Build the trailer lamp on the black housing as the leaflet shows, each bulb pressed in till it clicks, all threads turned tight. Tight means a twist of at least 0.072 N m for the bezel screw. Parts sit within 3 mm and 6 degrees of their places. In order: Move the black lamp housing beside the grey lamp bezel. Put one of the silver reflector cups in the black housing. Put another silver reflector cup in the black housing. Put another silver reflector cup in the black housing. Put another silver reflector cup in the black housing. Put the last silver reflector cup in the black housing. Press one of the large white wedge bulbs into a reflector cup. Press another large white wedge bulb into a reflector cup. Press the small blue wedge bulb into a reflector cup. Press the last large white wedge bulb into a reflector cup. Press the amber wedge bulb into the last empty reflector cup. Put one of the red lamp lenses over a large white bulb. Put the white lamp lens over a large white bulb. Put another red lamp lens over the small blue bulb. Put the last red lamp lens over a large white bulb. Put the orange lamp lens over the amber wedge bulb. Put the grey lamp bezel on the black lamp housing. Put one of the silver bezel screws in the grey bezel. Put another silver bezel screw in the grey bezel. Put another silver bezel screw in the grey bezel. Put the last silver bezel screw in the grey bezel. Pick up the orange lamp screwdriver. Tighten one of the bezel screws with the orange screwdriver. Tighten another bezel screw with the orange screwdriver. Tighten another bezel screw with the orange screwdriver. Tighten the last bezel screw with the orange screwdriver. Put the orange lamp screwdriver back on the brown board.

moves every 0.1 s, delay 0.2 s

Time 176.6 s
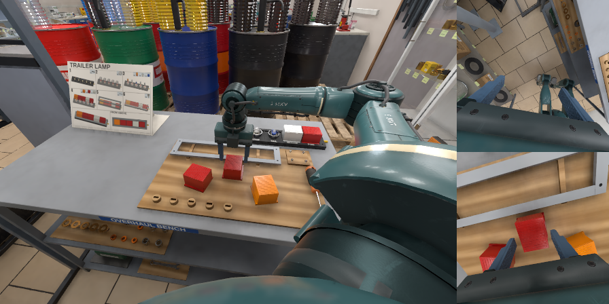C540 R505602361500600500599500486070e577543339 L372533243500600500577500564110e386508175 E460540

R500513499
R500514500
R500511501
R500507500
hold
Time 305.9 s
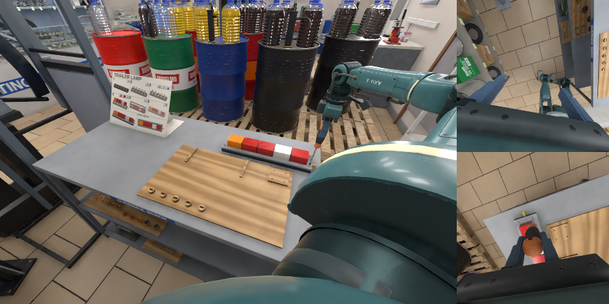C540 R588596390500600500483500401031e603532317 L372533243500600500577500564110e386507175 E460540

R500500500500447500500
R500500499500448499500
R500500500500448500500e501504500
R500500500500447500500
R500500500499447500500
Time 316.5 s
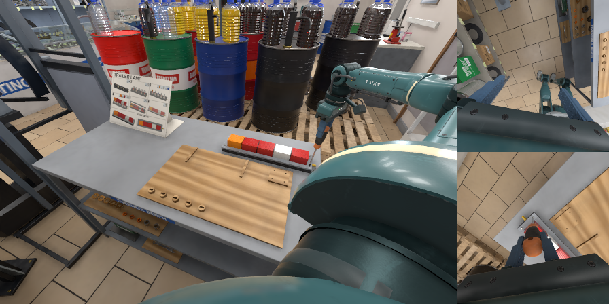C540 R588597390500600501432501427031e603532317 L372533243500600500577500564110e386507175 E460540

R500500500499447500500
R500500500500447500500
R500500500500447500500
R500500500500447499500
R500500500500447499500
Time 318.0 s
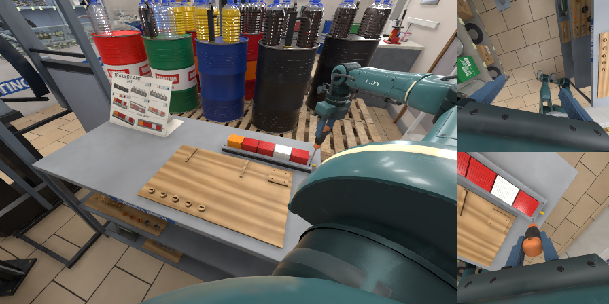C540 R589597390500600500585501553031e603533317 L372533243500600500577500564110e386508175 E460540

R500500500500500500500
R500501500
R500504500
R500507500500503500500
R500505500500521500500
R500506500500540500500e501504499
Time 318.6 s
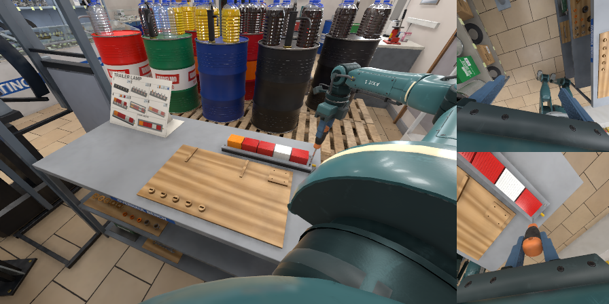C540 R589597391500600500583500556031e603533318 L372533243500600500577500564110e386508175 E460540

R500505500500550501500
R500505500500552500500
R500505500500552500500
R500505500500552500500
R500505500500552500500
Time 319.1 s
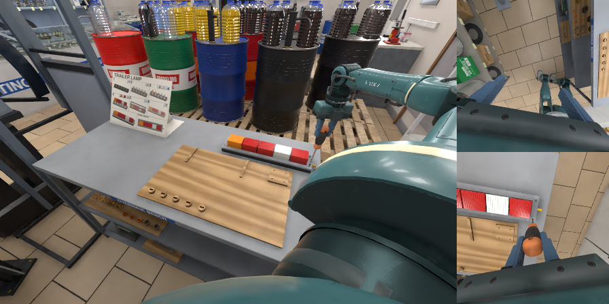C540 R589597391500600500598500483031e603533318 L372533244500600500577500564110e386508176 E460540

R500505500500552500500
R500505500500552500500
R500505500500552500500
R499505500500553500500
R499505500500549500500
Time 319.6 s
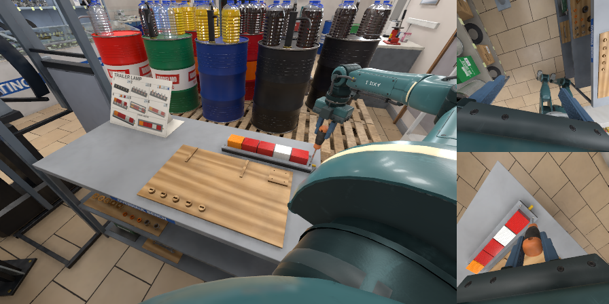C540 R589597391500600501534501406031e603533317 L372533244500600500577500564110e386508176 E460540

R500505500500531500500
R500505500500513500500
hold
hold
R500505500500498500500
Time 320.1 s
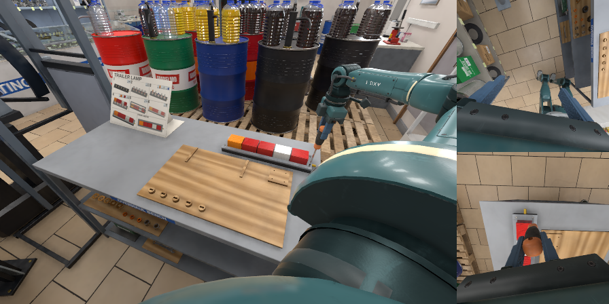C540 R589597391500600501488501401031e603532317 L372533244500600500577500564110e386508176 E460540

R500505500500495500500
R500504501
R500503501
R500499500500499500500
R500495500
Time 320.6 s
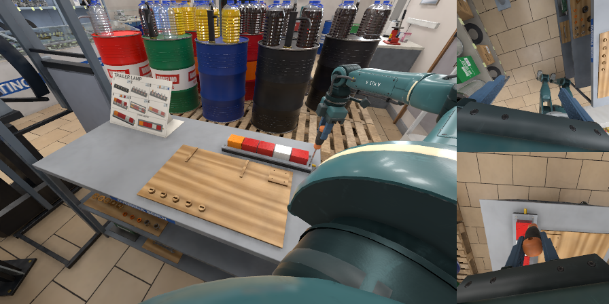C540 R589597391500600501493501400031e603532317 L372533244500600500577500564110e386508175 E460540

R501492502500499500500
R502491506500498500500
R506492517500493500500
R511495527500488500500
R513498531500486500500
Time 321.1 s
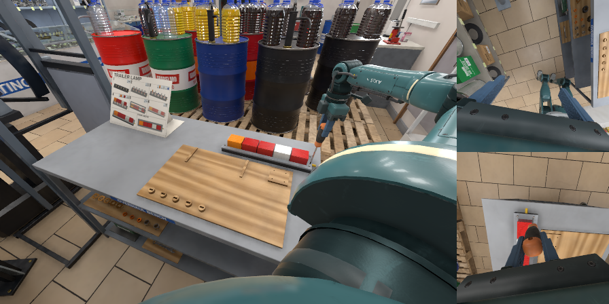C540 R589594392500600501496501400031e601534319 L372533243500600500577500564110e386507175 E460540

R512501530500487500500
R507502520500491500500
R503502510500491499500
R502500504500476499500
R501500501500457500500
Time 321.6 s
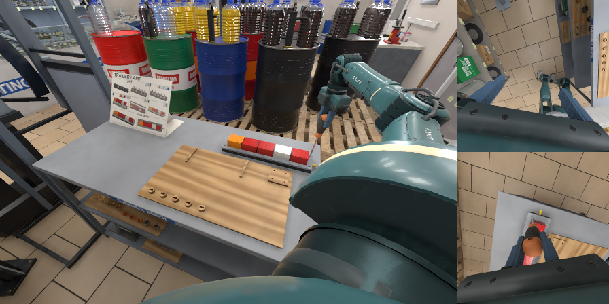C540 R595594406499600501520501402031e589546331 L372533243500600500577500564110e386508175 E460540

R500500500500448500500
R500500500500446500500
R500499500500446500500
R500500500500446500500
R500500500499446500500
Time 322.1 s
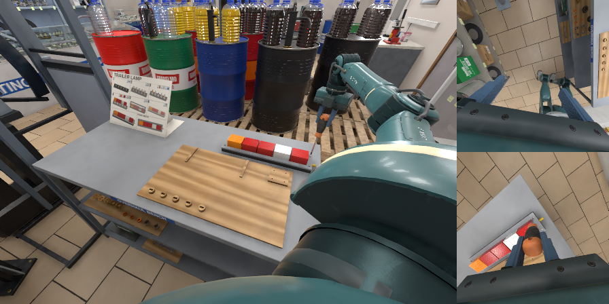C540 R595594406499600500584501446031e589546332 L372533243500600500577500564110e386508175 E460540

R500500500499446500500
R500500500500446500500
R500499500500446500500
R500499500499446500500
R500500500499445501500
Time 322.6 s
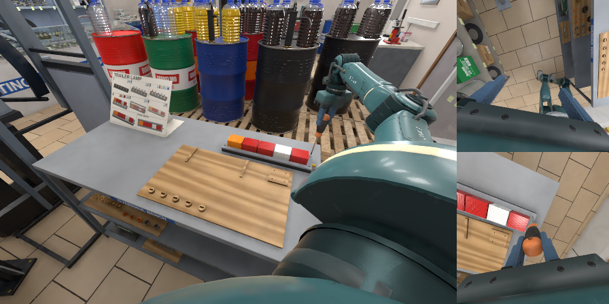C540 R595594406500600500586500551031e588546332 L372533243500600500577500564110e386508175 E460540

R500500500499445501500
R500500500500446500500
R499500500500446500500
R500500500499446500500
R500499500499446500500
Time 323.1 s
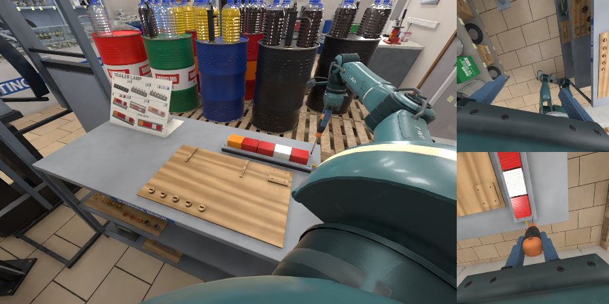C540 R595594406500600500503500600031e588546332 L372533243500600500577500564110e386508175 E460540

R500500500500446500500
R500500500500446501500
R500499500499450500500
R500499500499468500500
R500500500500488500500
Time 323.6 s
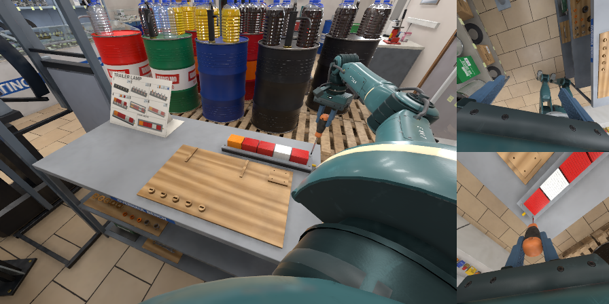C540 R595594407501600500418501558031e588545332 L372533243500600500577500564110e386508175 E460540

hold
hold
R500500500500500500500
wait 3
R500501500
R500502500
R500502499500504500500
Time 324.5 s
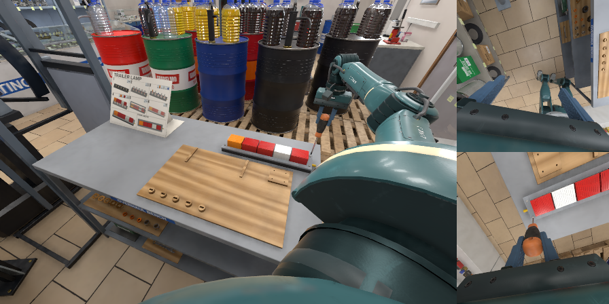C540 R595594407501600500413501548031e588545332 L372533243500600500577500564110e386508175 E460540

R500501499500522500500
R500499500500543500500
R499499500501553500500
R500500500501554500500
R501500500500555500500
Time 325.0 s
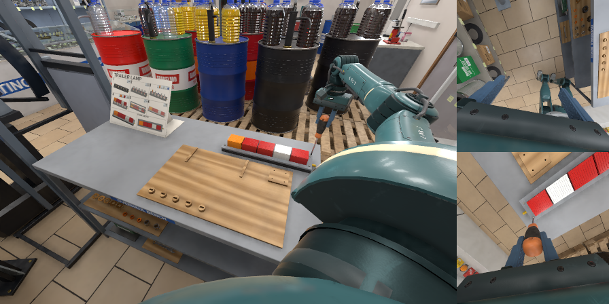C540 R595595406500600500449501586031e588546332 L372533243500600500577500564110e386508175 E460540

R500500500500551500500
R499501500500532499500
R500502500
R500504500500502500500
R500506500
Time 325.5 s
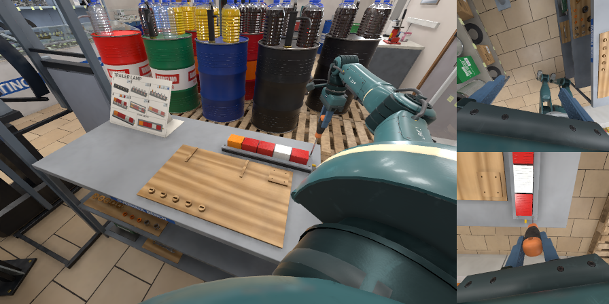C540 R595595406500600499515501599031e588546332 L372533243500600500577500564110e386508175 E460540

R500505500
R500503500500503500500
R500503500500521500500
R500503500500541500500
R500503500500550500500
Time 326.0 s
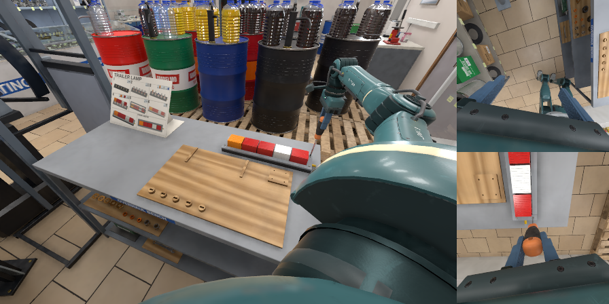C540 R595596407500600500521500598031e588546332 L372533244500600500577500564110e386508175 E460540

R500503500500551500500
R500503500500552500500
R500503500500552500500
R500503500500552500500
R500503500500552500500
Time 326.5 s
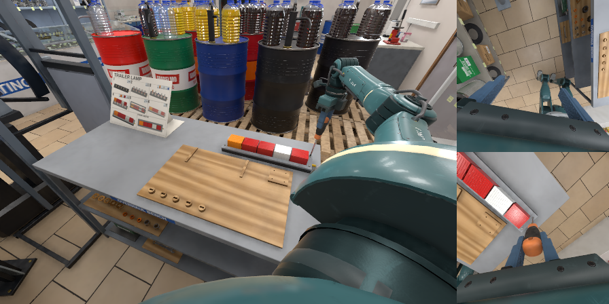C540 R595596406499600500594501534031e588547332 L372533243500600500577500564110e386508175 E460540

R500503500500552500500
R500503500500552500500
R500503500500552500500
R500503501500552500500e501497500
R500503501500553500500
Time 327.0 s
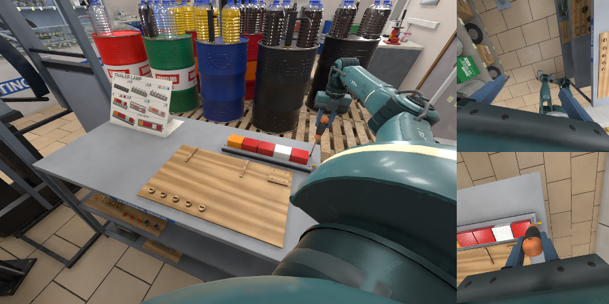C540 R595596406499600501582501443031e589546331 L372533243500600500577500564110e386508175 E460540

R500503501500553500500
R499503500500552499500
R500503500500552499500
R500503500500552500500
R500503500500552500500
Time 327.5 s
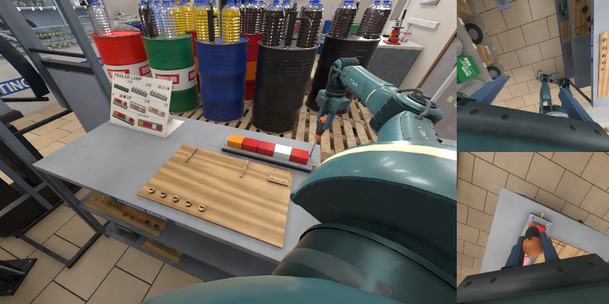C540 R595596406500600501509501400031e590546331 L372533244500600500577500564110e386508175 E460540

R500503500500552500500
R500503500500552500500
R500503501500552500500
R500503501500549500500
R500503500500531500500
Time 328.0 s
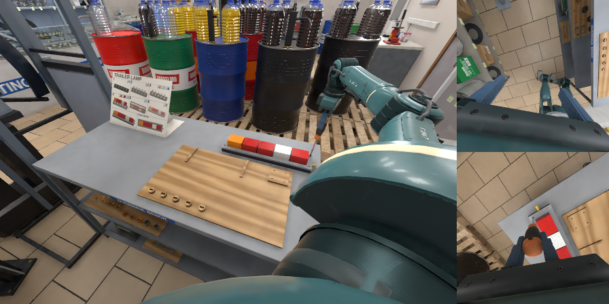C540 R595596406500600501418501443031e590546331 L372533244500600500577500564110e386508175 E460540

hold
R500503500500502500500
hold
hold
R500499501
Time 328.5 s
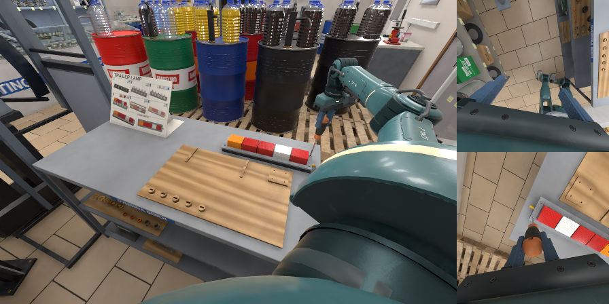C540 R595596406501600501405501467031e590546331 L372533244500600500577500564110e386508175 E460540

R500495500499496500500
R500494500499478500500
R500496500500459500500
R500499500500449500500
R501500500500448500500
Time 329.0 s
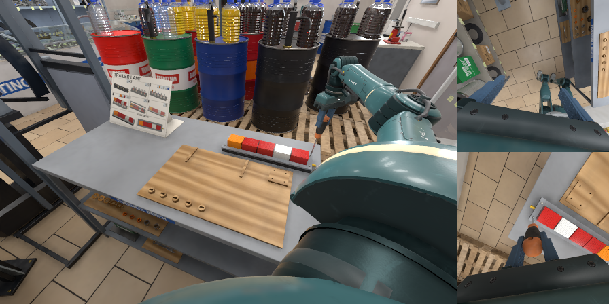C540 R595595406500600501420501440031e589546331 L372533243500600500577500564110e386508175 E460540

R501500500499448500500
R500500500499447500500
R499500500500447500500
R500500500500447500500
R501500499500447500500
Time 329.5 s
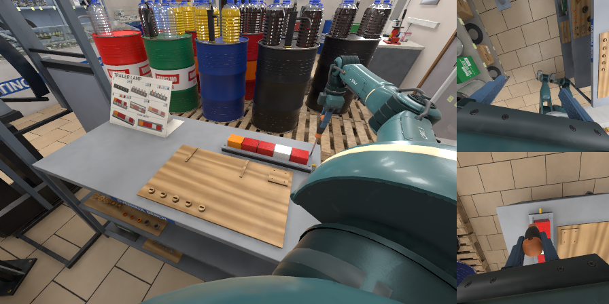C540 R595595406500600501496501400031e589546331 L372533243500600500577500564110e386508175 E460540

R500500500499447500500
R500499500499447500500
R499500500499447500500
R500500500500447500500
R500499500500447501500
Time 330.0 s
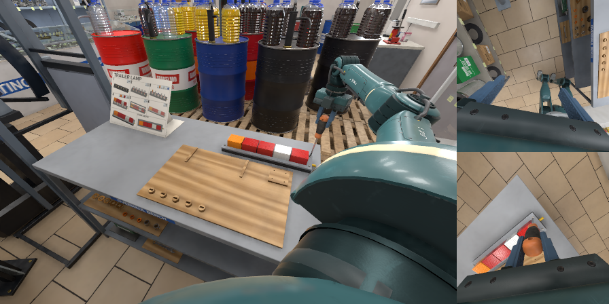C540 R595595406500600500581500441031e589546332 L372533243500600500577500564110e386508175 E460540

R501499500500448501500
R500500500500448500500
R500500500500447500500
R501500500499447500500
R500500500499447500500
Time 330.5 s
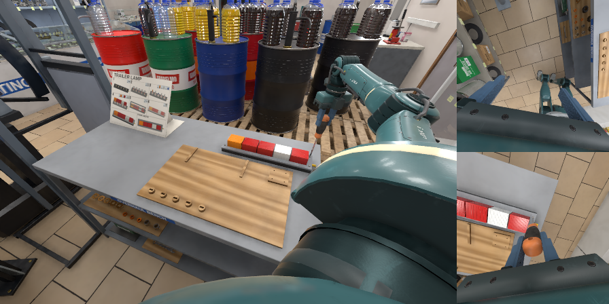C540 R595595406499600500594501534031e589546332 L372533243500600500577500564110e386508175 E460540

R499500500500447500500
R500499500500447500500
R501499500499447500500
R500500500499447500500
R499501500500451500500
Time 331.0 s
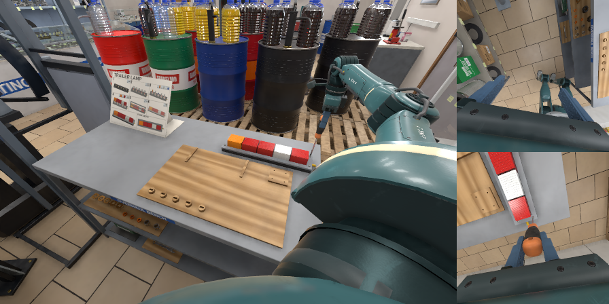C540 R595595406500600499524500597031e588546332 L372533243500600500577500564110e386508175 E460540

R500503500500469500500
R500506500500492500500
R500505500500520500500
R500502500500541500500
R500502500500551500500
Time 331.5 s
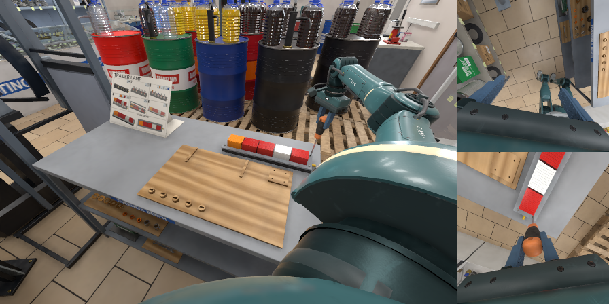C540 R595596406501600500473500596031e589546332 L372533243500600500577500564110e386508175 E460540

R500502500500553500500
R500502500500554500500
R500502500500554500500
R500502500500553500500
R500502500500553500500
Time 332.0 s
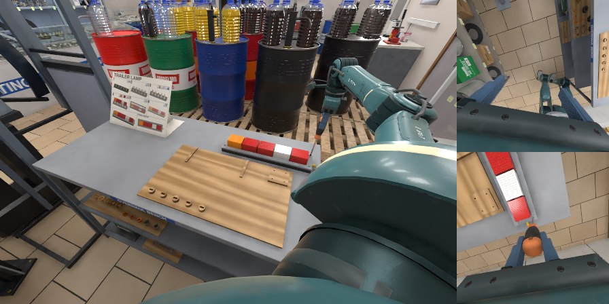C540 R595596406500600500569501572031e588546332 L372533243500600500577500564110e386508175 E460540

R500502500500554500500
R500502500500554499500
R500502500500553499500
R500502500500553500500
R500502500500554500500
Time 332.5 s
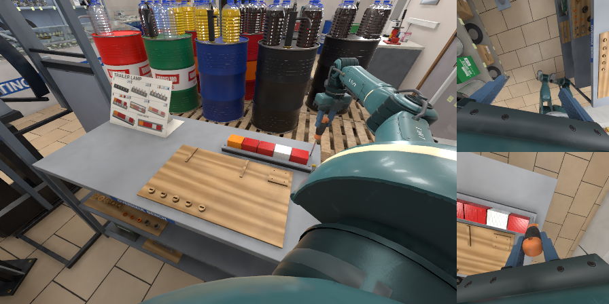C540 R595596406499600500600501493031e589546332 L372533243500600500577500564110e386508175 E460540

R500502500500554500500
R500502500500553500500
R500502500500553500500
R500502500500554499500
R500502500500554499500
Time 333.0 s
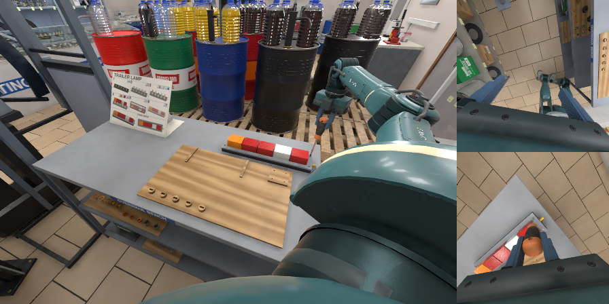C540 R595597406499600501541501409031e589546331 L372533243500600500577500564110e386508175 E460540

R500502500500553500500
R500502500500553500500
R500502500500554500500
R500502500500554500500
R500502500500553500500
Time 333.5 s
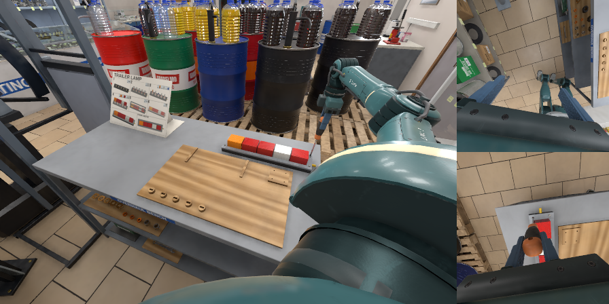C540 R595597406500600501446501416031e589547331 L372533243500600500577500564110e386508175 E460540

R500502500500550500500
R500499500500532500500
R500495500500509500500
R500495500500480500500
R500497499500459500500
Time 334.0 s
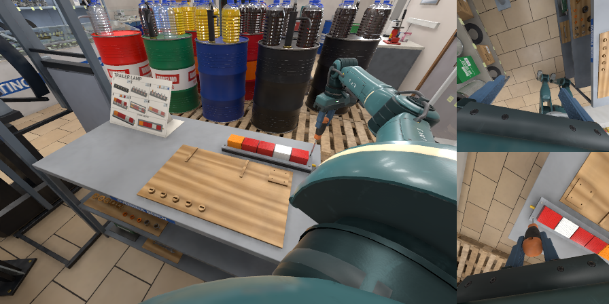C540 R595596406500600501406501466031e589547331 L372533243500600500577500564110e386508175 E460540

R500499500499449500500
R500500500499447500500
R499500500500447500500
R500500500500447500500
R501499500500448500500
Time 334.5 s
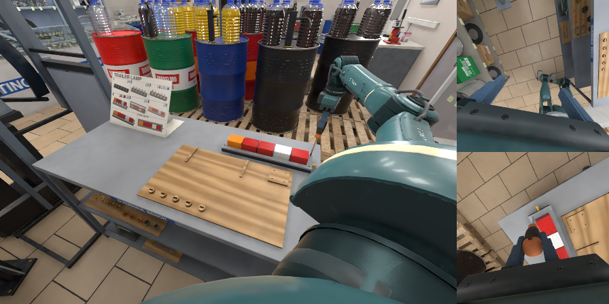C540 R595595406500600500458500409031e589546331 L372533243500600500577500564110e386508175 E460540

R500500500500448500500
R500500500500447500500
R500500500499447500500
R500499500499447500500
R500499500500447500500
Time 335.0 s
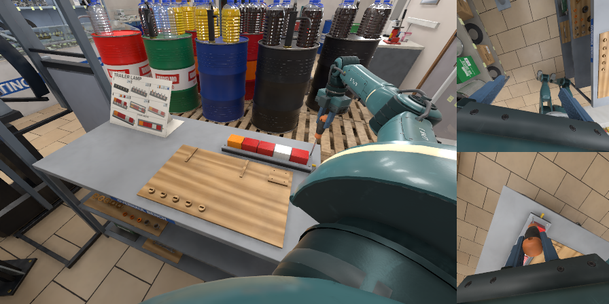C540 R595595406499600501552501414031e589546331 L372533243500600500577500564110e386508175 E460540

R500500500500447500500
R500500500500447500500
R500500500499447500500
R500500500499447500500
R500500500499447501500
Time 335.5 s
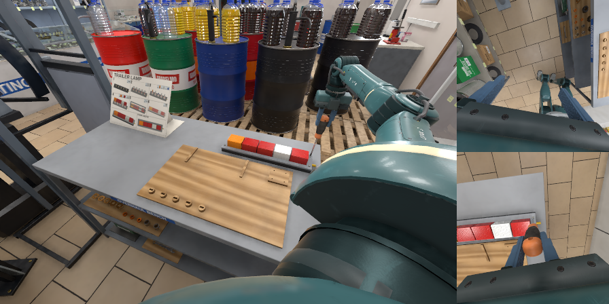C540 R595595406500600500600500495031e588546332 L372533243500600500577500564110e386508175 E460540

R500499500500447501500
R500499500500447500500
R500500500500447500500
R500500500500447500500
R500500500499447500500
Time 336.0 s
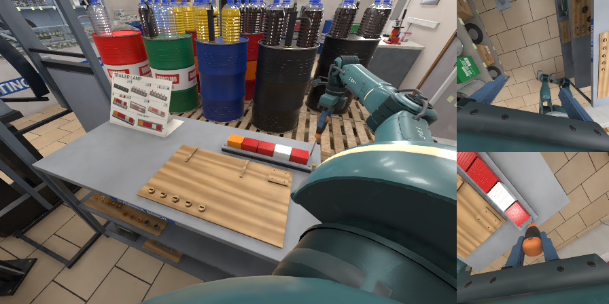C540 R595595406500600499551501586031e588546332 L372533243500600500577500564110e386508175 E460540

R500500500499447500500
R499500500499451501500
R500499500500469500500
R500499500
R500500500500498500500
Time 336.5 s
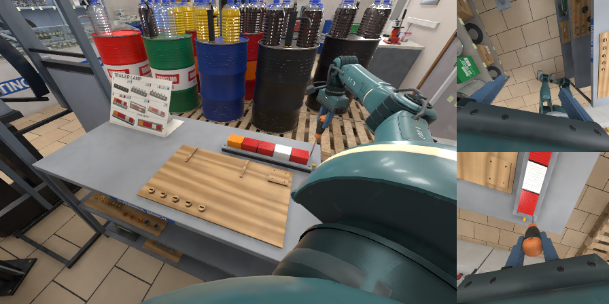C540 R595595406500600499469501595031e588546332 L372533243500600500577500564110e386508175 E460540

R500500500
hold
R500500500
R500504500
R500507500500504500500
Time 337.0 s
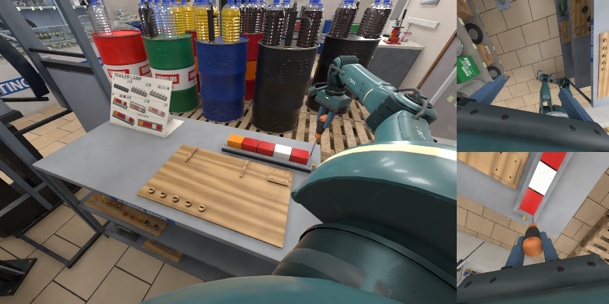C540 R595595406500600499467501594031e588546332 L372533243500600500577500564110e386508175 E460540

R500505500500522500500
R500502500500541500500
R500503500500551500500
R500503500500553500500
R500503500500553500500
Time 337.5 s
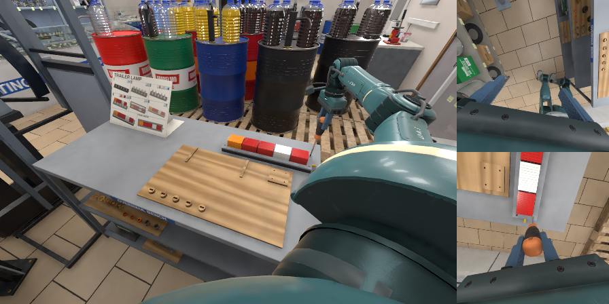C540 R595597407500600499527501596031e588546332 L372533244500600500577500564110e386508175 E460540

R500503500500553500500
R499503500500554499500
R499503500500554499500
R500503500500553500500
R500503500500553500500e502496499
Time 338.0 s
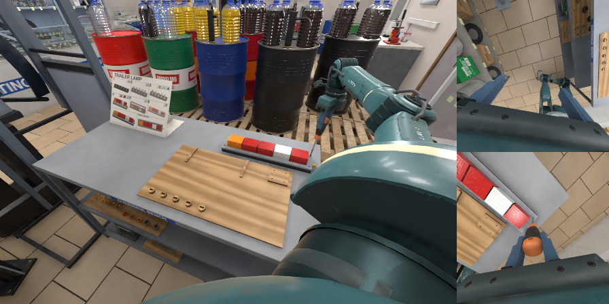C540 R595597406500600500591500540031e588547332 L372533243500600500577500564110e386508175 E460540

R500503500500554500500
R500503500500554500500
R500503500500553500500
R500503500500553500500
R500503500500553500500
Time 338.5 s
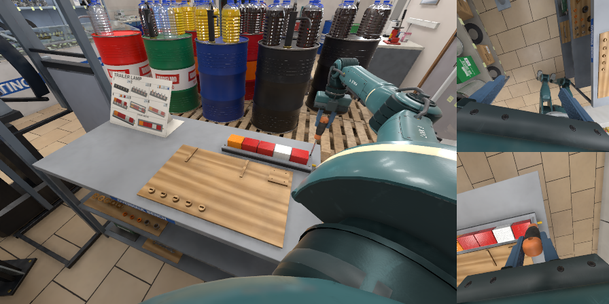C540 R595597406499600500585501447031e589545331 L372533243500600500577500564110e386508175 E460540

R500503500500553500500
R500503500500553500500
R500503501500554500500
R500503501500554500500
R500503500500554500500
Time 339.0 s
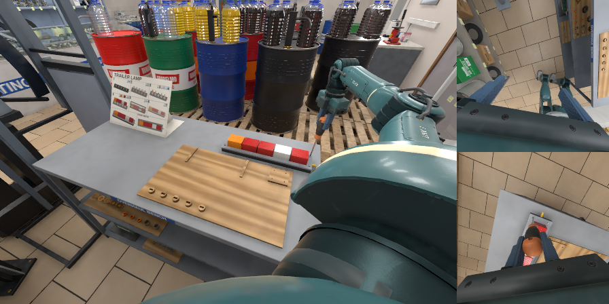C540 R595597406499600501503501400031e590545331 L372533244500600500577500564110e386507175 E460540

R500503500500553500500
R500503500500553500500
R500503501500554500500
R500502501500550500500
R500499500500531500500
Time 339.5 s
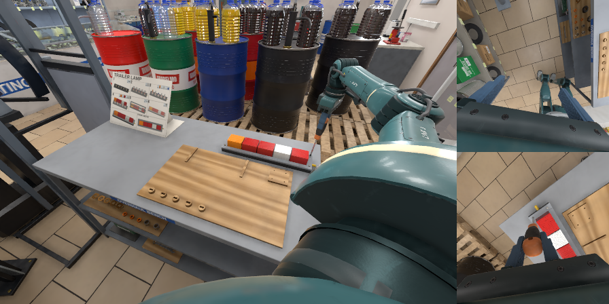C540 R595597406500600501413501450031e590546331 L372533244500600500577500564110e386507175 E460540

R500496500500509500500
R500495500500481500500
R499497500499459500500
R500499500499449500500
R500500500500447500500
